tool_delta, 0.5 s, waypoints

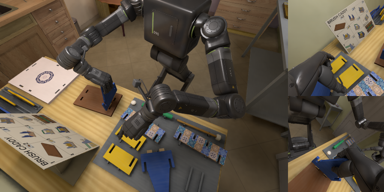R -203 556 441, 0 100 -1, 99 0 -13, 2, tips 16 38 125, 23 56 125, 4 53 125, -12 51 122, -28 52 109. L -62 539 211, -15 97 19, 74 -2 67, 70, tips 15 11 123, 15 -105 124, 6 -44 74, -10 -40 66, -21 -39 59. Base. Camera 720, -1 82 57, 100 1 0

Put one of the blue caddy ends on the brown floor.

R500500499500500500498t495540478i496478489m501483490r501494497l500500500 L456480508501490460501t500501500i501500500m500500500r500500499l500500500 B500500500
